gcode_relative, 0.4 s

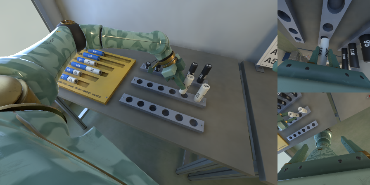R 399 -100 354, 0 0 -100, 0 -100 0, 110. L 538 105 87, 17 -64 -75, 97 25 0, 29. Base. Head 38 52. Camera 144 46 470, 49 38 -79, 61 -79 0

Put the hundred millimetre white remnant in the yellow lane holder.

T2 G91 G1 X1.3 Y79.7 Z15.4 A14.8 B3.5 C0.6 S0.0
